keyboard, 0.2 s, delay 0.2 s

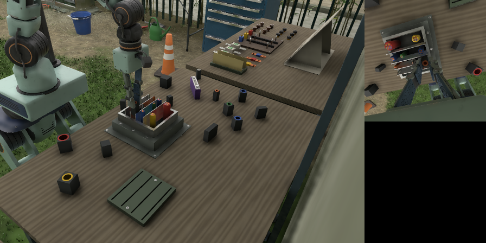R -134 510 788, 1 100 0, -56 0 -83, 19. Base. Camera 660, 3 60 80, 100 -5 0

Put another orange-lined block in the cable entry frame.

> f4 x19
